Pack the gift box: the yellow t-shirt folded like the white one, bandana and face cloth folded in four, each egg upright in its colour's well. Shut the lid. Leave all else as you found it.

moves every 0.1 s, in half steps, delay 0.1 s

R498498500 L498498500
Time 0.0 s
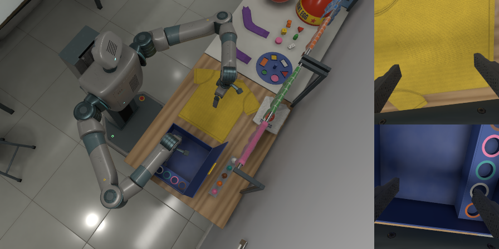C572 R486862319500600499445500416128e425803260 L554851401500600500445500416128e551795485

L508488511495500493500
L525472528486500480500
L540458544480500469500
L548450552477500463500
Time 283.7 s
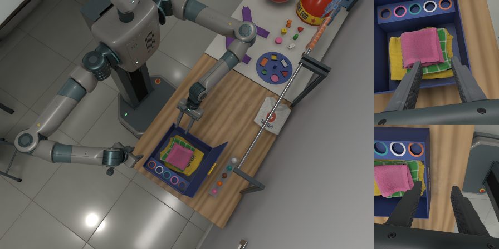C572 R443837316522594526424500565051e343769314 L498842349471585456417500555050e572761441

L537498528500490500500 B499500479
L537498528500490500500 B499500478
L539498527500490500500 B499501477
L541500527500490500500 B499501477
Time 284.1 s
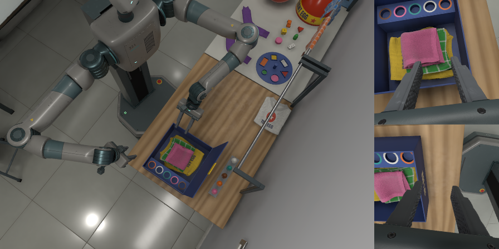C572 R434837316524594525428500569051e334769320 L498842349471585456417500555050e574761439

L544498529500488500500e521496539 B499501477
L546498528500488500500e519492537 B499501476
L544498529500488500500e522494541 B499501475
L544498531500488500500 B499501474
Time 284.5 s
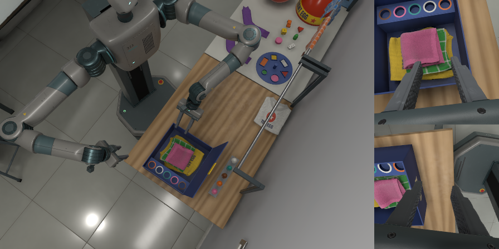C572 R423837316525594523433500575051e325769327 L498842349471585456417500555050e576761436

L546498530500488500500 B499500474
L548498530500488498500 B499501474
L548498530500488500500 B499501475
L548498532500488500500 B498501474
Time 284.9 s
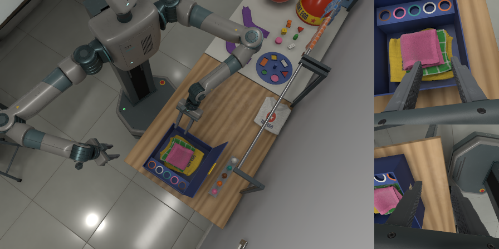C572 R412837317527594521439500579051e315770336 L497842348470585456417500556050e578761433

L548498532500488500500 B499500474
L546500532500488500500 B499501473
L546500530500488500500 B499501474
L550500530500488500500e520496543 B498501474
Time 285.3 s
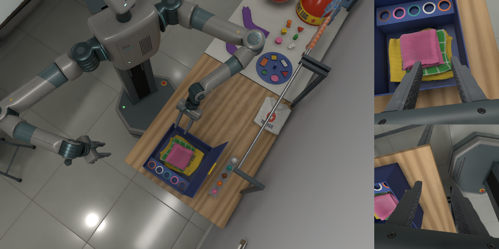C572 R401837320529594519445500584051e305770345 L497842348470585456417500556050e581761430

L548498532500488500500 B499501474
L548496530500488500500 B499501473
L546498530500488500500 B499501474
L548500530500488500500 B499501475
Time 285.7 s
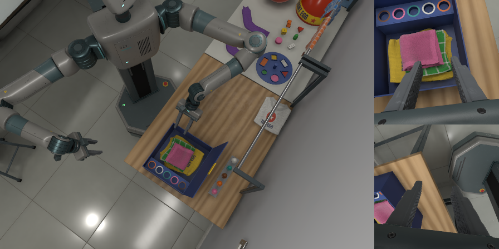C572 R390837323530594516452500588051e297770355 L497842348470585456417500556050e583761428

L546500530500488500500 B499501475
L546498530500488500500 B499500475
L546498528500488500500 B499500476
L542498529500490500500 B499501476
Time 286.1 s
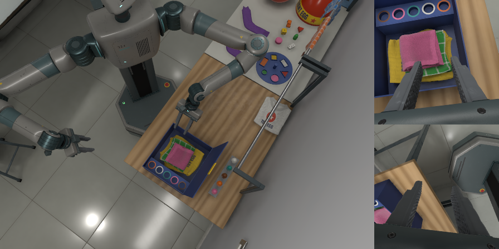C572 R380837326531594514458500591051e289770366 L497842348470585456417500556050e584762425

L543498527500490500500 B499501477
L543498527500490500500e515496538 B499501477
L541498525500490500500 B499501478
L539500524500490500500 B499501479
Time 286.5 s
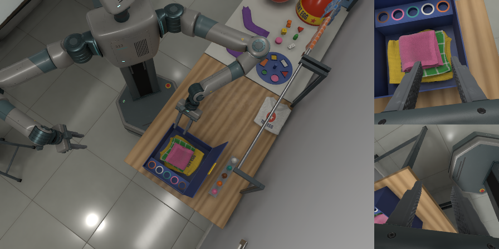C572 R371837330532594512465500594051e283770376 L496842348470585456418500557050e586763423

L539500524500490500500 B499500480
L537500524500490500500 B499500481
L536498522500490498500 B499501481
L532498521500492500500 B499501482
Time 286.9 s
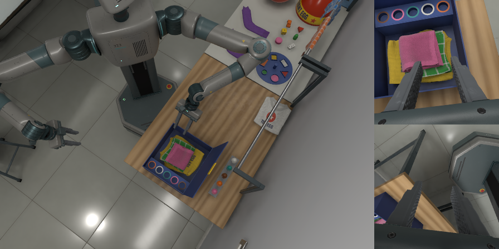C572 R363837334533594510470500595051e278770385 L496842348470585456417500556050e587763421

L532498521500492500500 B500501483
L530498519500492500500 B500500484
L529500517 B499500485
L527500515500494500500 B499500486
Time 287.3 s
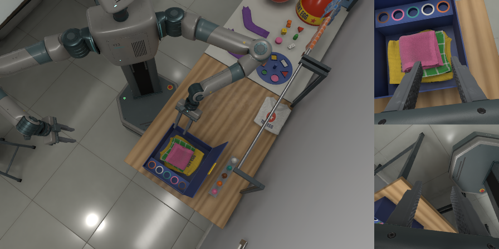C572 R357837338533594508475500597051e275770393 L496842348470585456417500556050e588764420

L526498518500494500500 B499501488
L523498516500494500500 B500501489
L521498513500494500500 B500500489
L518500511 B500500490
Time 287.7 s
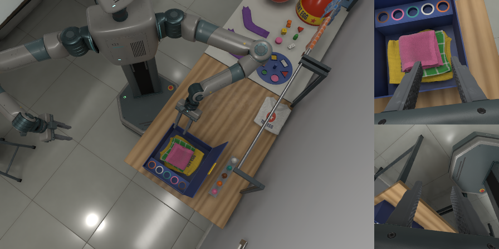C572 R353837341533594507479500598051e272770399 L496842348470585456417500556050e588764419

L514500510500496500500 B499500492
L514498510 B499500493
L512498510 B500500494
L510498508500498500500 B500501495
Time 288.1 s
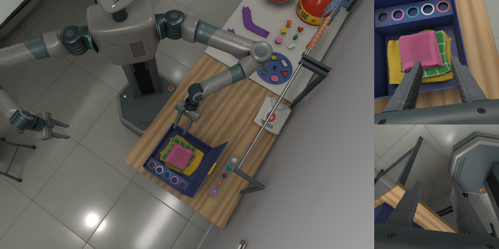C572 R350837343534594507481500598051e271770403 L496842348470585456418500557050e588765419

L507500505
L507500503 B500500498
L505498503
hold
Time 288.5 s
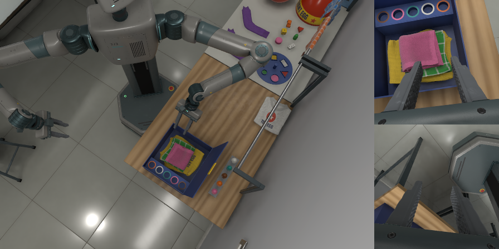C572 R349837344534594506482500598051e270770404 L497842348470585456418500557050e589765419

hold
hold
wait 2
R500504502 L500498502
R500510502e501512496 Le500504500
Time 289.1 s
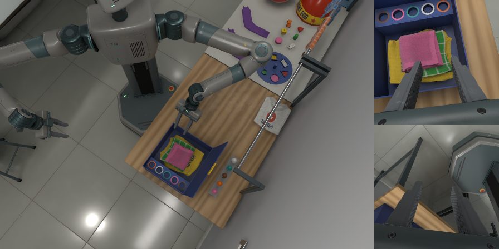C572 R348837344534594506482500598051e270770404 L496842348470585456418500557050e589765419

R500518502e501520496 L500496502e500508502
R500524502e501530496 Le500512502
R500528502e501532496 Le501514504
R500534502e501538496 Le501516504
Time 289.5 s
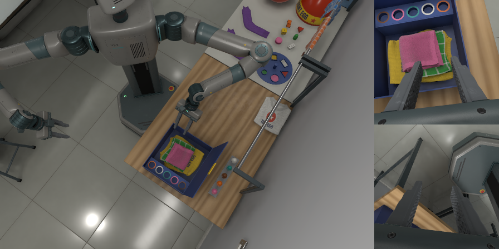C572 R348840344534594506482500598051e270772404 L496842348470585456418500557050e589766419

R500540502e501542496 Le501520504
R500544502e501546496 Le499520504
R503548504e501548496 Le499522506
R503550504e501552496 Le499524506
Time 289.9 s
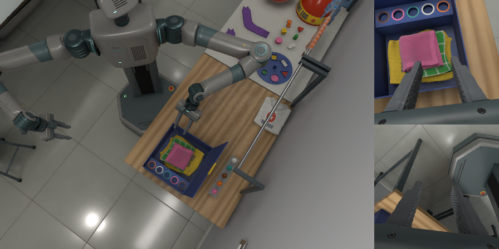C572 R348847344534594506482500598051e270779404 L496842348470585456418500557050e589769420

R502550502e501554496 Le499526506
R500552502e502554498 Le499526506
R500552502e502554498 Le499526506
R500550502e502554498 Le499528506
